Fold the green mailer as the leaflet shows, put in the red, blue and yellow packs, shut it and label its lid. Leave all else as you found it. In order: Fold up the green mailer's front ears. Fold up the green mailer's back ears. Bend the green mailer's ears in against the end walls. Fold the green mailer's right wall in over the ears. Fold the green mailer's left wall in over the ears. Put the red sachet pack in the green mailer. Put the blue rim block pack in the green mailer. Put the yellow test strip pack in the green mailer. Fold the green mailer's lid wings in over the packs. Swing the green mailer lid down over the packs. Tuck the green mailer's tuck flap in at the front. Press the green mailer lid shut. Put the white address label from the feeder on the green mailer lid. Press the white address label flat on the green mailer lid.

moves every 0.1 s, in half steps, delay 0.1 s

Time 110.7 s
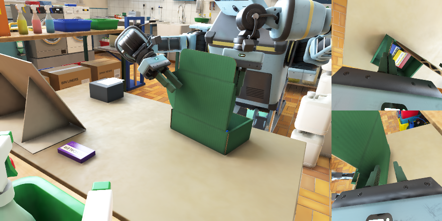C522 R512560435571557458449500414037e473540534 L555556423492599487410499544002e636505434

R508500479
R503500486500500500489
hold
R499500498
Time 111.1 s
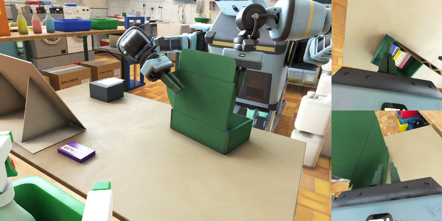C522 R513560432570557458448500414017e474540531 L555556423492599487410499544002e636505434

L500502500
R499502503497500503483 L502504504496498500500
R505502511486500508500 L507510510485500506500
R511504521475502513500e473502544 L513518520474500511500
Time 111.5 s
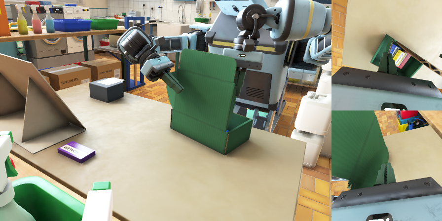C522 R513560433569557455449495414000e473541533 L556557424489598482410498544002e638504434

R518510531463502520500e465504565 L520528531460500518500e542508491
R521514539453500527500 L520540537450500521500e535512491
R523522542447500529500 L520550535446500526500e518506497
R522522541446500530500 L519550533444498526500e495504498
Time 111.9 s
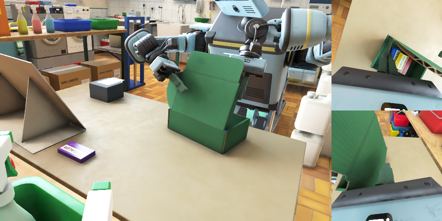C522 R518562440557552437453458423000e466542549 L560564431471583452411494545003e647506432

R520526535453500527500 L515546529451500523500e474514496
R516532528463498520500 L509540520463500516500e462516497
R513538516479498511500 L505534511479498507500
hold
